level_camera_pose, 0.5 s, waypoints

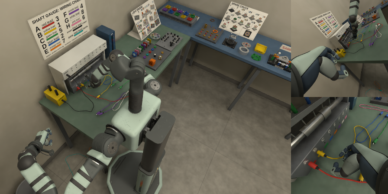R -355 1188 1005, -72 69 1, 43 44 79, 13, tips 14 21 90, 14 58 91, 5 36 63, -8 34 56. L -433 1005 473, 18 91 37, 21 33 -92, 14, tips 14 -21 90, 14 -58 92, 5 -37 62, -8 -34 56. Base. Camera 2106, 7 79 62, 100 -8 0
R411797501428569501543544579013t500500500i500500500m500500500r500500500 L392751368518591537521533408014t500500500i500500500m500500500r500500500 B500500500

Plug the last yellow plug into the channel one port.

R415797500441578476499528596014 L392751368518591537521533408013
